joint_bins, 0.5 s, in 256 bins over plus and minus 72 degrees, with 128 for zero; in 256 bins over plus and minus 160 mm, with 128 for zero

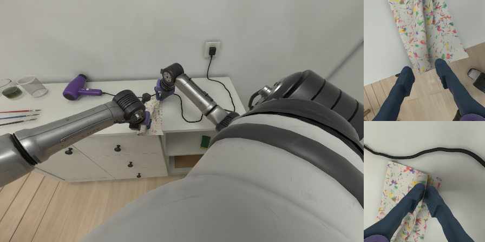R joints 16 27 2 96 30 -83 50, 553 -402 838, 49 5 -87, -64 -65 -40, 1. L joints 81 -17 -104 69 -115 64 -138, 454 -212 870, 33 -22 -92, -78 -61 -14, 37. Torso joints 256. Camera 90 -57 1339, 41 -47 -78, -75 -66 0

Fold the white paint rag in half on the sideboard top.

128 128 128 128 128 128 128 1 128 128 128 128 128 128 128 93 128
